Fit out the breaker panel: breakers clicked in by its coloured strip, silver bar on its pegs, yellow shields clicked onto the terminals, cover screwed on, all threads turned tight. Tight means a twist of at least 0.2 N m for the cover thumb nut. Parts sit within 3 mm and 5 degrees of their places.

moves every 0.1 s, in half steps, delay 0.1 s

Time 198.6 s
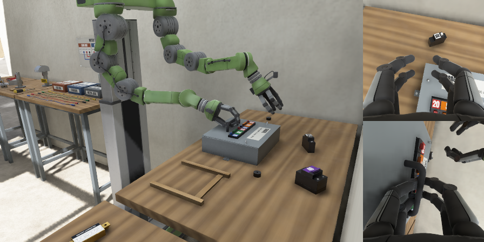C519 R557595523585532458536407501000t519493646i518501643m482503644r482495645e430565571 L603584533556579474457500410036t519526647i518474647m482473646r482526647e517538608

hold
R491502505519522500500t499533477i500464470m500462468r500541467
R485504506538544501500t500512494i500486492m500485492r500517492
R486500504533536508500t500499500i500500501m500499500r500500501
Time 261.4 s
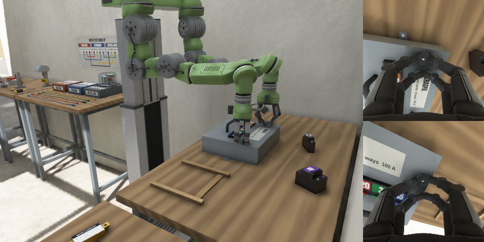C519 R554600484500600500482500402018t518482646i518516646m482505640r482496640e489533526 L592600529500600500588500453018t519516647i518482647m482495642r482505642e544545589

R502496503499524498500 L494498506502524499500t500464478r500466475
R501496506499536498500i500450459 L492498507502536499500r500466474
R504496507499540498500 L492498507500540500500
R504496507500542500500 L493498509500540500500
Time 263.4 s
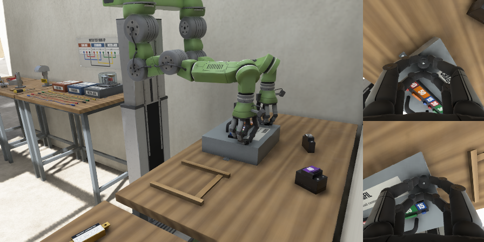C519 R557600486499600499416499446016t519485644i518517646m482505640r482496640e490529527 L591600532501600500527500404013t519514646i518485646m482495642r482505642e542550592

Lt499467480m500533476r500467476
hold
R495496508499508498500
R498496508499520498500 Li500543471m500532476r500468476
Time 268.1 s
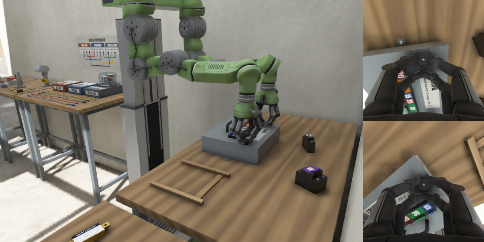C519 R558600485500600499406500467012t520488643i518516645m482505640r482496640e491529526 L590600529500600500569500427018t520516646i518482646m482495642r482504642e542547591

L494496513500538500500
L495496512500524500500
L496494509499510498500
hold
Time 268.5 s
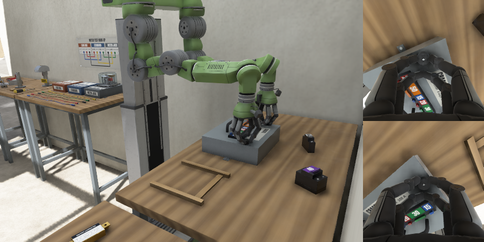C519 R558600485500600499406500467012t520487643i518516645m482505640r482496640e491529526 L590600530500600500549500413017t520516646i518483646m482495642r482504642e542548592

hold
L496496509500514500500
L495496512500526500500
L495494512500532500500
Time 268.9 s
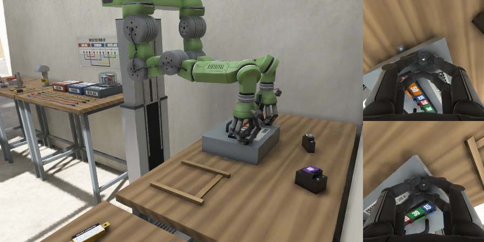C519 R558600485500600499406500467012t520487643i518516645m482505640r482496640e491529526 L589600530500600500545500411017t521516646i518482646m482495642r482504642e542548592

L496496514500530500500
L497496511499520498500t497460472i501555455
Li501555455
Li502555455
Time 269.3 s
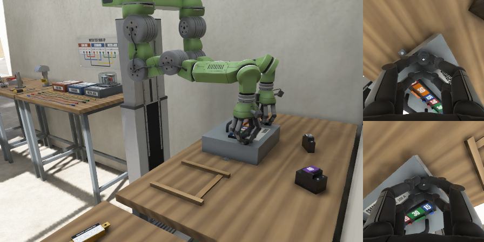C519 R558600485500600499406500467012t520487643i518516645m482505640r482496640e491529526 L589600531500600500529500404018t521516646i518482646m482495642r482504642e541549592

Li502555455
L498496508500504500500i502555455
L497496511500516500500i502555455
L495496512500528500500i502555455
L496496514500532500500i502555455
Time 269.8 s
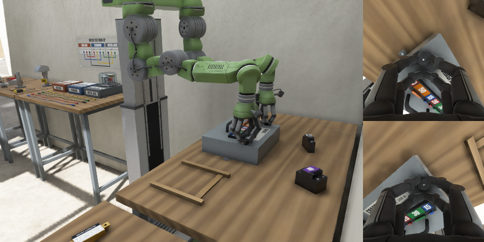C519 R558600485500600499406500467012t520487643i518516645m482505640r482496640e491529526 L589600531500600500524500403018t521516646i518482646m482495642r482504642e541550593

L498496513500530500500i502555455
L497496511499520498500i502555455
Li503554455
L490496506500504500500i503554455
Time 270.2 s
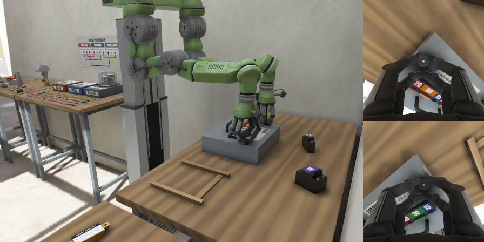C519 R558600485500600499406499467012t520488643i518516645m482505640r482496640e491529527 L590600532500600500506500400016t520516646i518483646m482495642r482504642e541550593

L490496506i503554455
Li503554455
R493496516502498499500t499526485i500459472m500470479r500529479 Lt498468481i502545470m500535474r500465474
R493494516502494499500t500509496i500484493m500489494r500511494 L490494506498496501500t499488495i501518493m500514493r500486493
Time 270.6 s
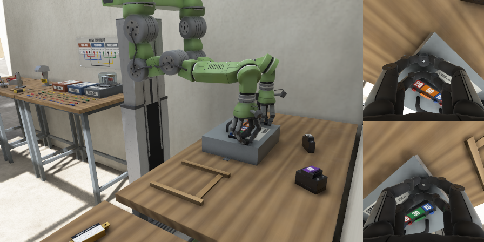C519 R558600485500600499406500467012t520488643i518516645m482505640r482496640e491529527 L590600533500600501505501400016t520516646i518484646m482495642r482504642e541550593

R492494514500490500500t500499500i500500501m500500501r500500501 L490494506498490501500t500501500i500500501m500500501r500500501
R494492513500492500500t500499500i500501500m500501500r500499500 L491492505t500501500i500499500m500499500r500501500
R495490512t499499500m500501500r500499500 L492490502t500500499i500498499m500499499r500501499
R496476509t499500499i500500499m500501499r500499499 L494476501t500499499i500498499m500499499r500501499
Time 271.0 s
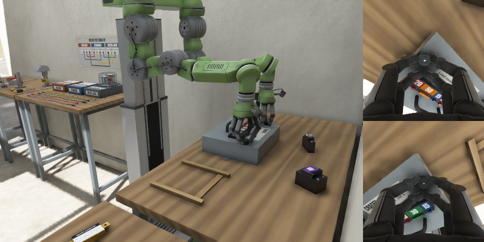C519 R557600486500600500407500462019t520484644i518519647m482507642r482494642e490529527 L589599533500600500509500400022t520520647i518482647m482493644r482506644e541550593

R496458505499500498500t499496500i500503499m500507501r500493501 L497458502498498497500t499502499i500494500m500493500r500507500
R497438499493502488500t499490501i500508499m500515503r500485503 L499442505489500490500t499509499i500490500m500484502r500517502
R497426495486504476500t499491502i500508500m500516504r500483504 L500434504478502483500t499508500i500492500m500483503r500518503
R492424486480504466500t500494502m500513504r500486504 L504430507470504476500t499504501i500495500m500487503r500514503
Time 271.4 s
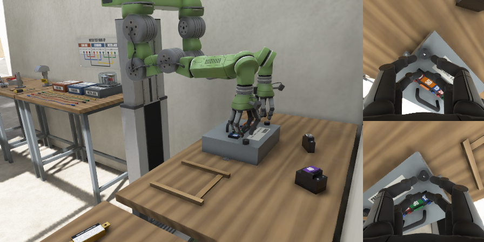C519 R557591487504600498407503462027t519479645i518523646m482513642r482488642e488530528 L589591533503600496509496401031t519523646i518477646m482487644r482513644e540548594

R489432474479504461500t500497501i500502501m500508502r500491502 L507436512466506474500m500492502
R488456460481504465500 L519454517469504474500r500504501
R491480450483504471500m500502501r500498501 L530472519475502478500
R494490455487502478500 L530482515484502484500
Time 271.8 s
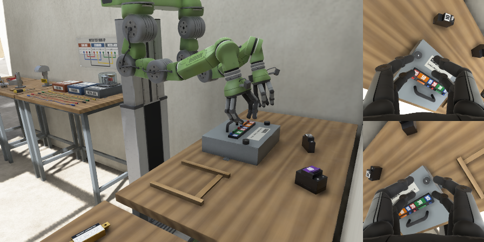C519 R556577481530594483410522463039t519473646i518528646m482526646r482473646e476540533 L592578535521594473503471404039t518528647i518472646m482473646r482527647e534554604

R497488467491502485500 L525486511487502489500
R498492485r500499500 L513490506
hold
R497496502499500498500e511538491 Le504512495
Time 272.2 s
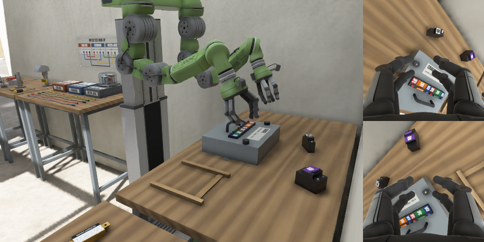C519 R556575473540588476412530463039t519473646i518528647m482528647r482473647e473543534 L597575537529588463499462408039t518528647i518472646m482473647r482528647e534562606

hold
hold
hold
hold
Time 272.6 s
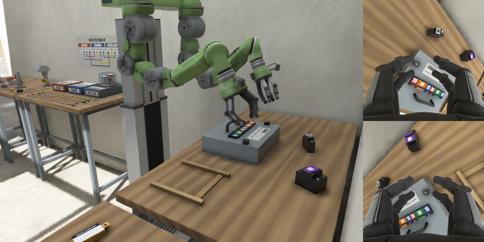C519 R556575473541588476412531463039t519473646i518528647m482527647r482472647e474548533 L597575537529588463499462408039t518528647i518472646m482473647r482528647e535563606

hold
L500498500
L499498498
L499500498
